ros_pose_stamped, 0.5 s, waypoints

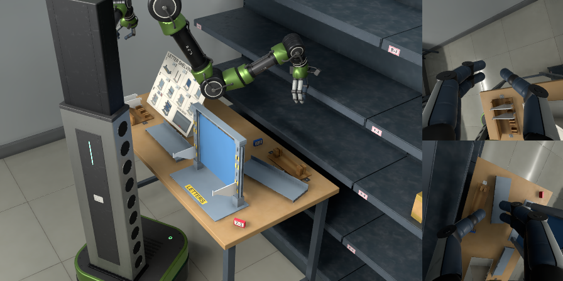R 340 -686 372, -22 -18 -96, -97 9 21, 23, tips 0 -21 145, 12 19 147, -12 19 147. L 658 403 319, 10 53 -84, 61 -70 -37, 25, tips 0 22 146, 12 -20 146, -12 -20 146. Base. Camera -1451 -1155 1421, 74 36 -57, 44 -90 0
right_pose: {position: {x: 0.3402, y: -0.6860, z: 0.3716}, orientation: {x: 0.674, y: -0.725, z: -0.010, w: 0.145}}
right_gripper: {position: 0.0230}
right_thumb: {thumb_x: 0.0000, thumb_y: -0.0208, thumb_z: 0.1451}
right_index: {index_x: 0.0115, index_y: 0.0194, index_z: 0.1468}
right_middle: {middle_x: -0.0115, middle_y: 0.0192, middle_z: 0.1467}
left_pose: {position: {x: 0.6576, y: 0.4031, z: 0.3188}, orientation: {x: -0.913, y: -0.295, z: -0.137, w: 0.248}}
left_gripper: {position: 0.0246}
left_thumb: {thumb_x: 0.0000, thumb_y: 0.0216, thumb_z: 0.1455}
left_index: {index_x: 0.0115, index_y: -0.0201, index_z: 0.1464}
left_middle: {middle_x: -0.0115, middle_y: -0.0201, middle_z: 0.1465}
base: {forward: 0.0000, left: 0.0000, turn_left: 0.000}

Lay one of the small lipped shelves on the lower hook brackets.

right_pose: {position: {x: 0.3016, y: -0.6605, z: 0.1698}, orientation: {x: 0.613, y: -0.771, z: -0.119, w: 0.124}}
right_gripper: {position: 0.0233}
right_thumb: {thumb_x: 0.0000, thumb_y: -0.0211, thumb_z: 0.1451}
right_index: {index_x: 0.0115, index_y: 0.0196, index_z: 0.1465}
right_middle: {middle_x: -0.0115, middle_y: 0.0194, middle_z: 0.1464}
left_pose: {position: {x: 0.6580, y: 0.4031, z: 0.3185}, orientation: {x: -0.913, y: -0.295, z: -0.137, w: 0.248}}
left_gripper: {position: 0.0247}
left_index: {index_x: 0.0115, index_y: -0.0211, index_z: 0.1463}
left_middle: {middle_x: -0.0115, middle_y: -0.0202, middle_z: 0.1464}
base: {forward: -0.0001, left: 0.0000, turn_left: 0.000}
